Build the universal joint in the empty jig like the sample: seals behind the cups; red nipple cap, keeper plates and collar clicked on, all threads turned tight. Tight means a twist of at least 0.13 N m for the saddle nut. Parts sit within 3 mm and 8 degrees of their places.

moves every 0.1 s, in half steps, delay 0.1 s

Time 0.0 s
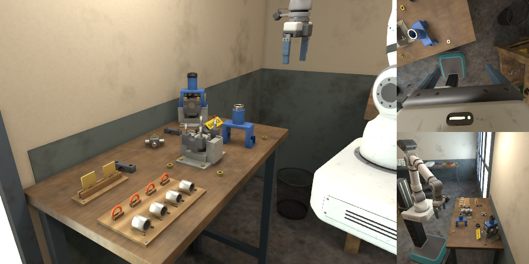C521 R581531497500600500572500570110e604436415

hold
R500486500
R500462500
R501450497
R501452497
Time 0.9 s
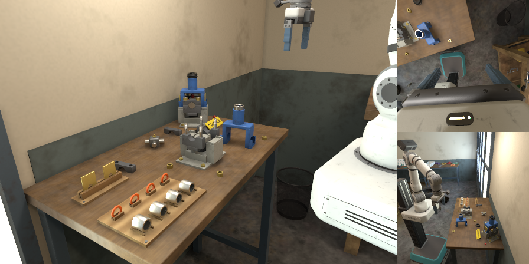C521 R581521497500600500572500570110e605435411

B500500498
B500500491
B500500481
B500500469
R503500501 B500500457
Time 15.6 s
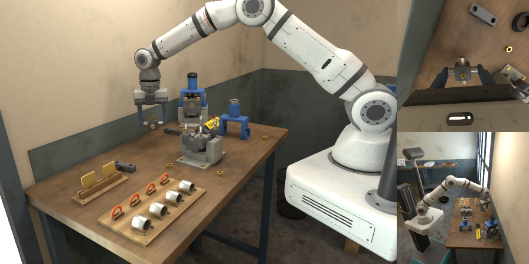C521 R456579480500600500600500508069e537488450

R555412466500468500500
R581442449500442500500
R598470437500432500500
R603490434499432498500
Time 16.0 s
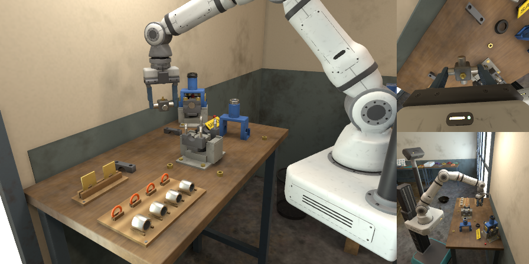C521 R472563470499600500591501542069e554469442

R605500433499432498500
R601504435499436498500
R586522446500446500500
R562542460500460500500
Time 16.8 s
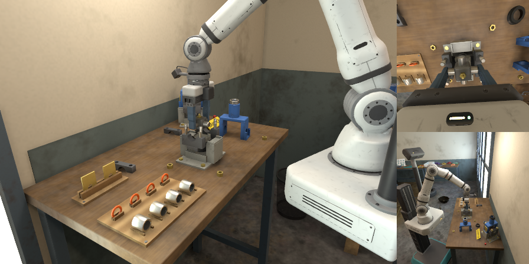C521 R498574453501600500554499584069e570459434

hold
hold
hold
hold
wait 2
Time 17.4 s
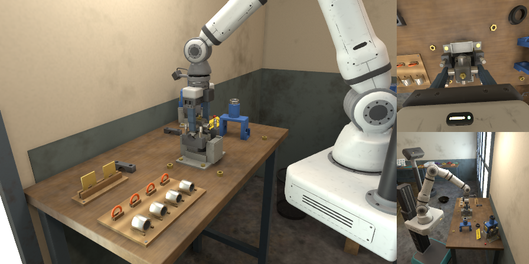C521 R497575453500600500554500584069e569459434

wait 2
R502500499
R503504501
R504506500
R503508498
R503508498
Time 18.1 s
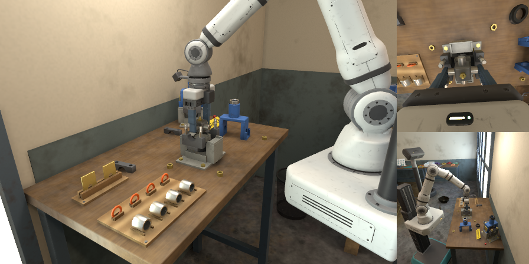C521 R498576453500600500554500584069e569460434

R504508500
R504508500
R502510499
R500510500
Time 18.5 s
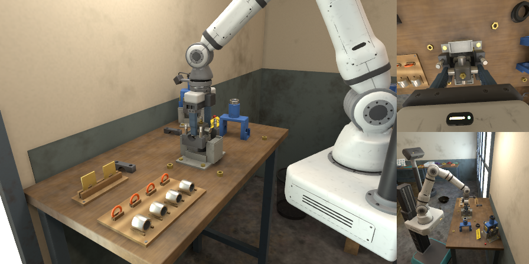C521 R499578453500600500554500584069e568460434

R500508500
R500504500
hold
R500500500
hold
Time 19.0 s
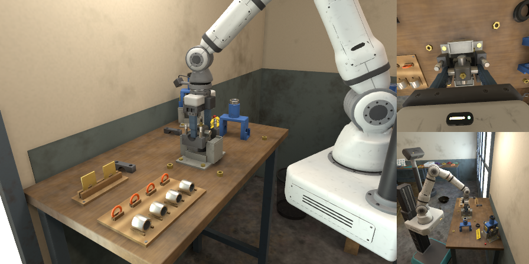C521 R498580453500600500554500584069e567461435

hold
R500498500
R500496500500500500500
hold
R500498500500500500510
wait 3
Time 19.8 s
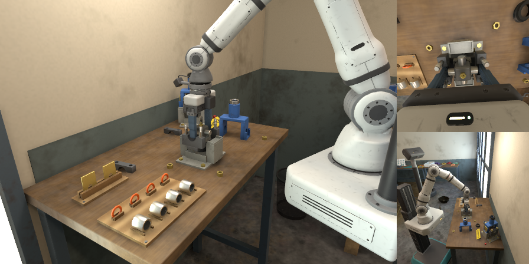C521 R498580453500600500554500584079e567461435

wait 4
R502502499
hold
hold
hold
R500476500
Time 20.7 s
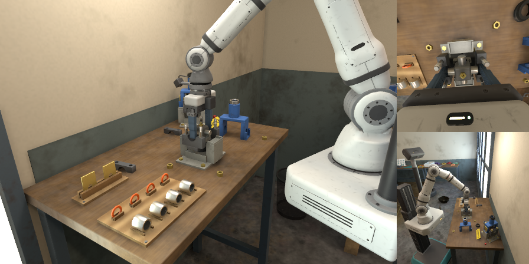C521 R499580453500600500554500584079e567461435

R500450500
R503432501
R499432494500500500462
R480452465
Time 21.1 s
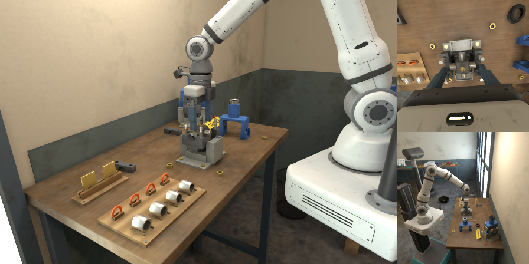C521 R499571453500600500554500584079e572458433

R460476431501500502500
R446498409502500503500
R443508401503498505500
R441512398
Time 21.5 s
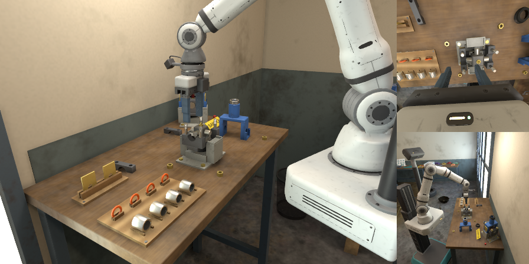C521 R491565441498600501554500584052e571458428

R441516398502498503500
R445526405501500506500
R452538417501500506500
R468556444
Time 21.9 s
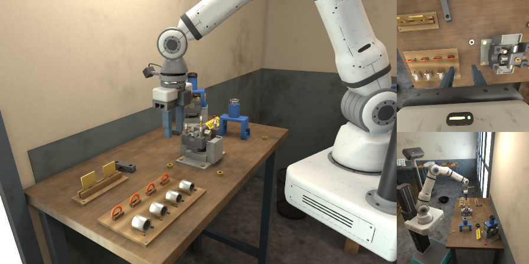C521 R478570417495600503553500585041e559464419

R480570470
R491566489
R499552498
R503528501
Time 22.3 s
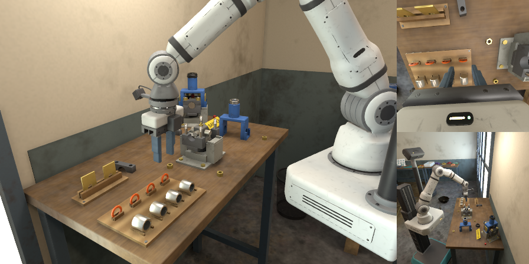C521 R474582411494600504553500585041e552469417

hold
R500500500
hold
hold
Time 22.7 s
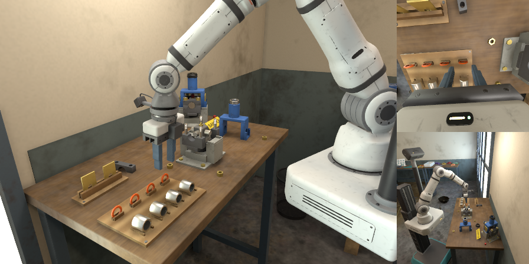C521 R474586411494600504553500585041e551470417

hold
hold
R503518498
R507536496
R505544497
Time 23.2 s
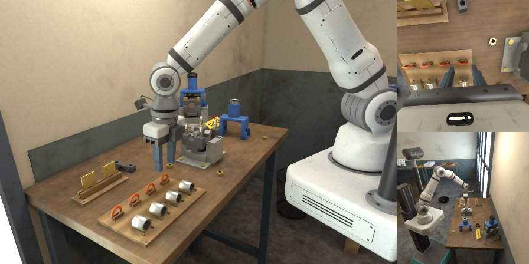C521 R475588410494600503553500585041e550470416

R503542498500502500500
R503534501
R500524500
R500510500
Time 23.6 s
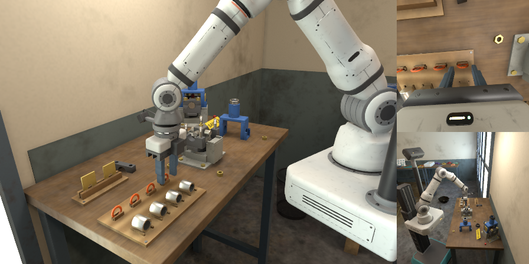C521 R475597410494600504554500584041e546473416

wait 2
R500500500500500500460
R500500500500500500460
R500500500500500500460
hold
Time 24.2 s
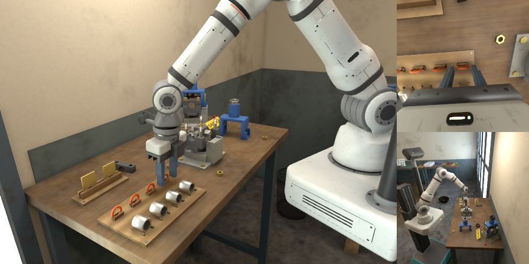C521 R475598410494600504554500584041e545474416

R500500500500500500468
hold
hold
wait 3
R500476500
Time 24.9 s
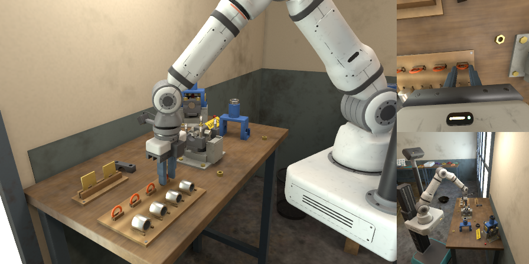C521 R475597410494600504554500584027e545474416

R500448500
R501418502
R503400501
R506388506
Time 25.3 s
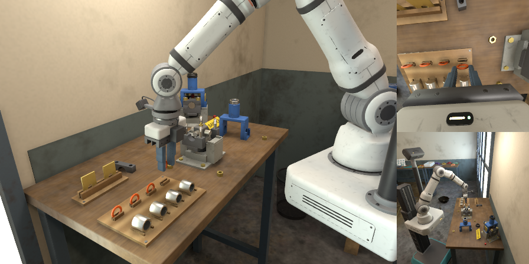C521 R475582410494600504554500584027e554468417

R515390514
R535410537499500498500
R557436559498500497500
R572466577497500495500
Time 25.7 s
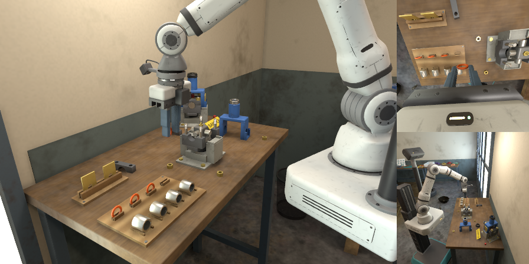C521 R481564416494600503554501584027e564461419

R577490582497500495500
R580500583497502495500
R580504583
R574516577500500496500
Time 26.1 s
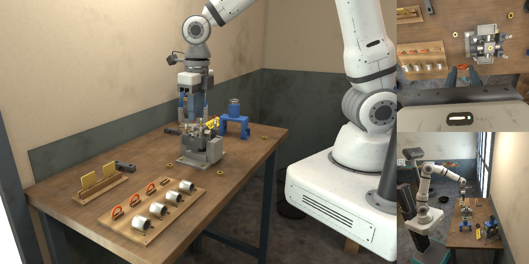C521 R497561433497600500554501584027e578455425

R563534565499500494500
R541556543
R520570523
R508566509
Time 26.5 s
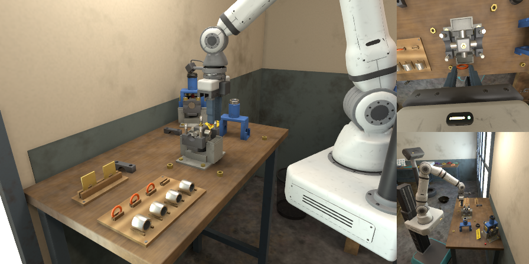C521 R509572446500600499554501584027e580455430

R502550503
R500526500
hold
hold
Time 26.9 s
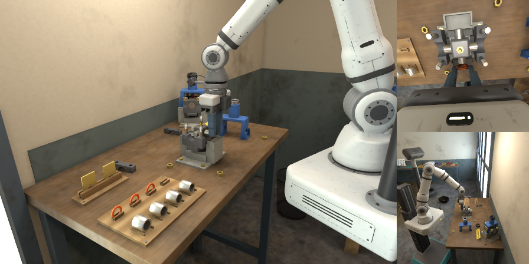C521 R510579446500600500554500584027e576456431

R500500500
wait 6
R493500504
R485500511
R484500512
